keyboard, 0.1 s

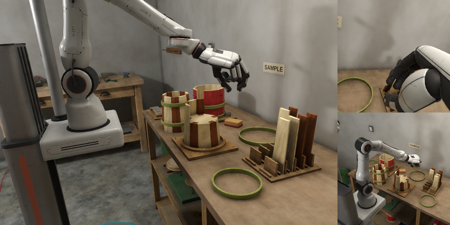R 248 215 985, 31 94 16, 91 -24 -34, 22, tips 21 45 177, 33 88 178, 9 88 178, -14 57 94, -30 55 85. Base. Camera 494, -2 30 95, 100 8 0

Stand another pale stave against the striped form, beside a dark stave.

> d14 f8 s11 q3 j1
